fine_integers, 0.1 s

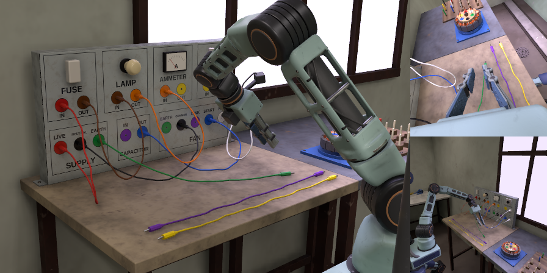R 503 -162 113, -1 -70 -71, -100 4 -2, 25. Base. Camera -421 831 504, 74 -62 -28, -64 -77 2
50339,-16198,11344,17248,-18102,7288,2470,0,0,0

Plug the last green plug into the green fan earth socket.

49091,-19255,8844,15640,-19136,6497,2471,21,4,-1
